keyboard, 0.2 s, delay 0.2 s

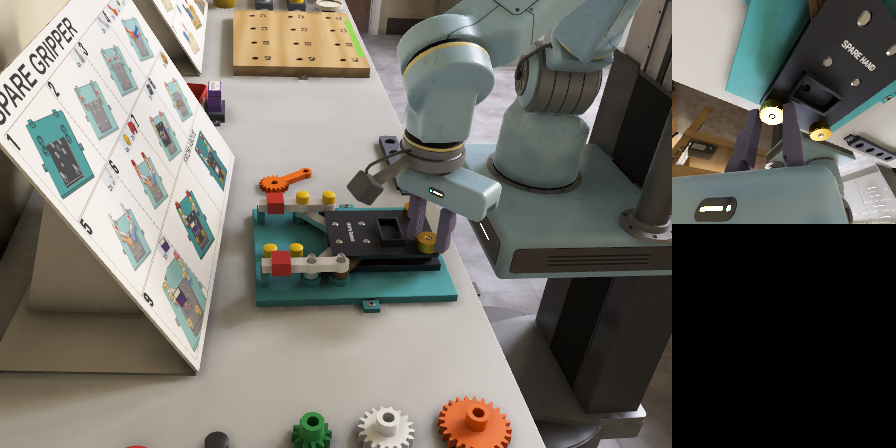R 124 435 651, 1 100 0, -77 1 63, 25. Camera 1337, 4 55 83, 100 -7 0

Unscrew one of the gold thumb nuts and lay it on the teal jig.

> f1 s4 q22 x8
